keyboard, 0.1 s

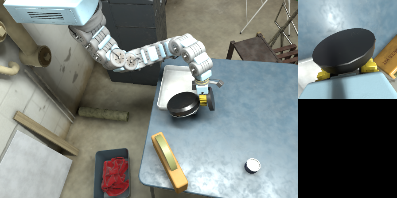R 158 1026 593, 10 95 -28, -14 -27 -95, 17. Camera 1888, -10 85 52, 99 11 0

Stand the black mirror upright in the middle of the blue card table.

> d5 f3 s1 k1 q4 j2 x17
